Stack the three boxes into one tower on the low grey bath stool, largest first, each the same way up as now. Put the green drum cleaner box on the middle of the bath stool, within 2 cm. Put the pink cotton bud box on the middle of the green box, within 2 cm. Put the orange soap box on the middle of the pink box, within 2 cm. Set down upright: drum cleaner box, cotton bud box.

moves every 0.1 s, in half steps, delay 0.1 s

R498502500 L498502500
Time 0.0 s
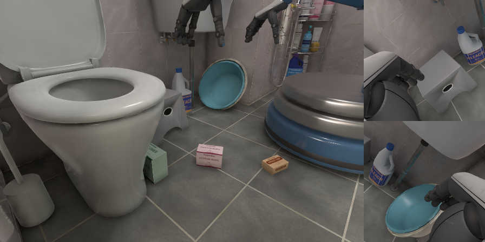C526 R606521542499600501428499569136t521485675i530648677m506649678r482650673l460647646e738479505 L520515450500600500572500431136t521515675i530352677m506351678r482350673l460353646e599418343

E493490
E475465
R498502502 L496504503 E456438
R497502503 L495504505 E445422
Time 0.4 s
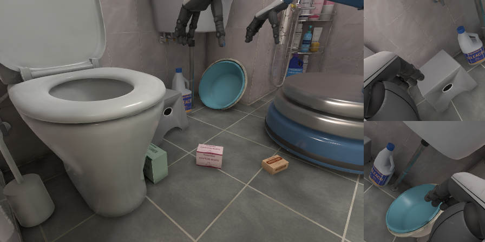C526 R607521541499600501428499569136t521485675i530648677m506649678r482650673l460647646e738479505 L521514450500600500573500431136t521515675i530352677m506351678r482350673l460353646e599418342

L497502503 E450430
R498500501 E468455
hold
R499502498
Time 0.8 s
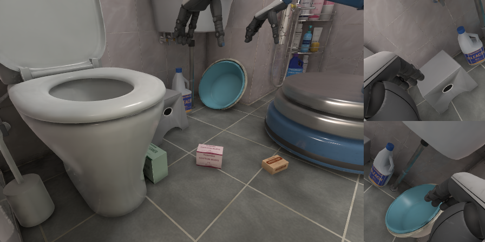C526 R606521542499600501428499569136t521485675i530648677m506649678r482650673l460647646e738479505 L520514450500600500572500431136t521515675i530352677m506351678r482350673l460353646e598418343

R499502498
hold
hold
hold
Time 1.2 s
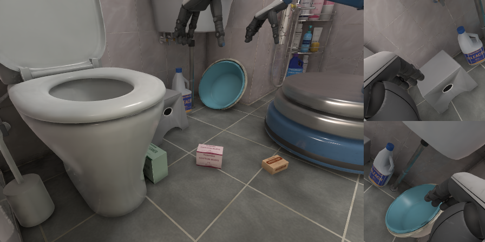C526 R606521542499600501428499569136t521485675i530648677m506649678r482650673l460647646e738479505 L520514450500600500572500431136t521515675i530352677m506351678r482350673l460353646e599418343

Li500499500
Lt500507497i500491496m500496498r500499499
Lt498519491i500481490m500490493r500490495l500495497
Lt503530481i500469478m500478484r500478486l498485489
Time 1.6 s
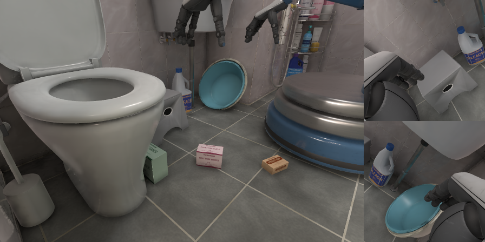C526 R606521541499600501428499569136t521485675i530648677m506649678r482650673l460647646e738479505 L520514450500600500572500431136t521519674i530349676m506349677r482349672l460353646e599418343

Lt501528479i500471476m500473478r500467476l497475478
Lt499518483i500483481r500480482l496475475
Lt498507491m500492491r500485484l497482481
Lt499502497i500496495m500493493r500495493
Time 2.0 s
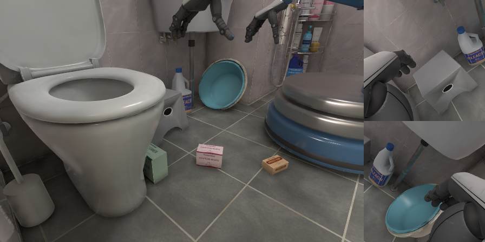C526 R606521541499600501428499569136t521485675i530648677m506649678r482650673l460647646e738479505 L520514450500600500572500431136t521552651i530318651m506321654r482318649l458328625e599418343

Ll499495494
R499500498500498500500e505502511 L497506499498500501500t500498501i500505504m500502503r500505505l502505506
R501496497500490500500e513508547 L491514495495500504500t500494504i500510509m500508509r500509509l503507508
R502492499500480500500e520514584 L482522491493500508500t500491508i500512512m500511512r500511511l502505506
